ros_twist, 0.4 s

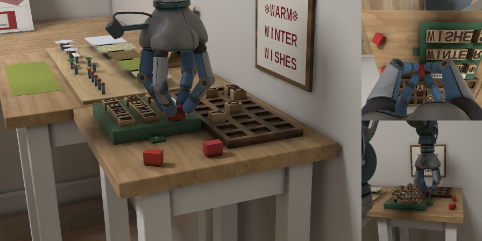R 514 -280 56, 0 0 -100, 76 65 0, 24, tips 0 -22 157, 22 0 157, 0 21 157, -21 0 157. Base. Camera 155 -1108 337, 38 86 -33, 91 -41 -4

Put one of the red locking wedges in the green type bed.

twist: {linear: {x: 0.005, y: 0.028, z: -0.001}, angular: {x: 0.00, y: 0.00, z: 0.02}}
gripper: {position: 0.009}
thumb: {thumb_x: 0.000, thumb_y: 0.000, thumb_z: 0.000}
index: {index_x: 0.000, index_y: 0.000, index_z: 0.000}
middle: {middle_x: 0.000, middle_y: 0.000, middle_z: 0.000}
ring: {ring_x: 0.000, ring_y: 0.000, ring_z: 0.000}
cmd_vel: {linear: {x: 0.000, y: 0.000}, angular: {z: 0.000}}
